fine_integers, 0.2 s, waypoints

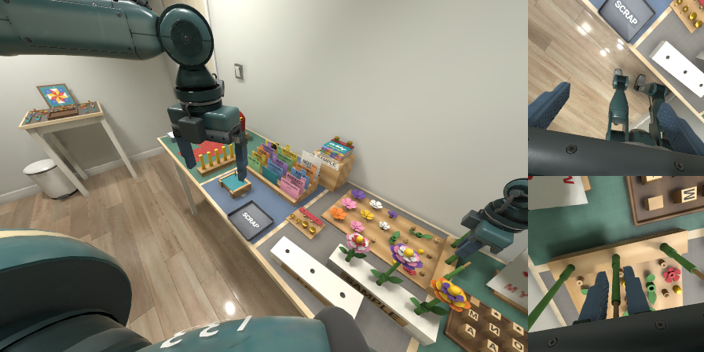R 529 -393 99, 0 0 -100, -87 49 0, 20. L 353 222 340, 0 0 -100, 0 -100 0, 110. Base. Camera 110 29 550, 74 27 -62, 34 -94 0
52877,-39286,9912,15802,-27101,-5,2020,35299,22204,34047,-31414,-30,-12,11000,0,0,0

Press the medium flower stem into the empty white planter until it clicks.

52878,-39289,9965,15804,-27106,0,20,35293,22208,34033,-31417,-30,-12,11000,-14,8,-8
